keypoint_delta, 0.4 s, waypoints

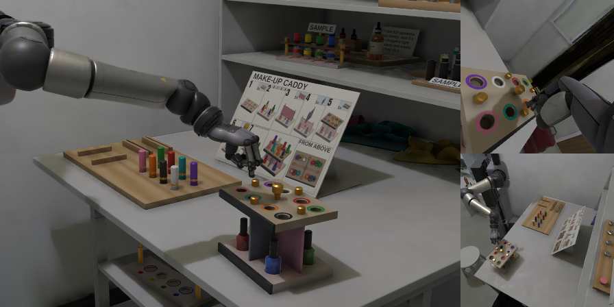R 49 374 1080, 30 95 -9, 83 -31 -46, 0, tips 18 36 68, 15 36 103, 5 36 62, -9 33 56. Base. Camera 1327, 1 30 96, 100 -2 0

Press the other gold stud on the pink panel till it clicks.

R504504559502500515505500524t500501500i500503501m500500500r500500500 B500500500
